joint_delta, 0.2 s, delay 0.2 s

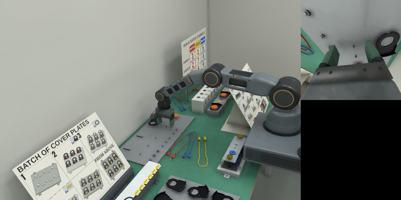R joints 3 76 46 0 57 88, 674 -36 45, 0 0 -100, 100 -3 0, 72. Torso joints 579. Base. Camera -22 1154 878, 50 -75 -44, -86 -50 -11

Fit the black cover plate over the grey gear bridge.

R500494509500496500500 B585500501
